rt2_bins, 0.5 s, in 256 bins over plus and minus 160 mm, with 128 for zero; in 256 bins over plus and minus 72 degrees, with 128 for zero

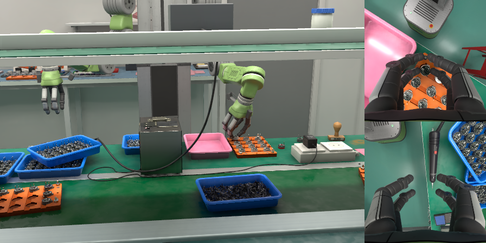R 433 -443 157, 0 1 -100, 100 -7 0, 47, tips 18 -31 146, 18 31 146, -18 31 146, -18 -31 146. L 471 251 45, -35 -21 -91, -51 86 0, 5, tips 18 11 145, 18 -10 144, -18 -17 146, -18 19 146. Base. Camera 1971 -67 525, -96 7 -27, 8 100 -1

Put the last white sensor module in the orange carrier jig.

0 128 128 128 128 128 128 160 128 128 128 128 128 128 128 128 128 128 128 128 128 126 126 128 128 129 246 128 128 128 128 128 128 128 128 128 128 128 128 128 128 128
